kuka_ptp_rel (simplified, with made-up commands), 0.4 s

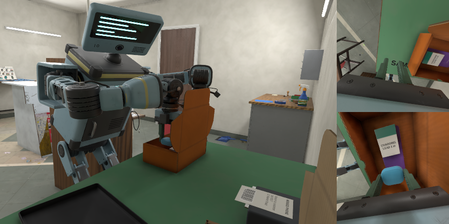R joints 113 20 -82 94 87 -97 -18, 501 -56 83, -1 0 -100, 100 3 -1, 55. L joints 128 43 -94 106 -81 91 -116, 490 198 122, 0 0 -100, 2 -100 0, 26. Torso joints 401. Base. Camera 962 -710 358, -57 80 -20, 81 59 4

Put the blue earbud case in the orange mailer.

R: PTP_REL {A1 -4.14, A2 0.06, A3 -3.39, A4 -0.58, A5 -4.04, A6 4.56, A7 -0.61}
R: GRIP(50.8)
L: PTP_REL {A1 -0.37, A2 0.02, A3 -0.21, A4 0.01, A5 -0.21, A6 -0.28, A7 -0.05}
SET_torso({t1 2.3})
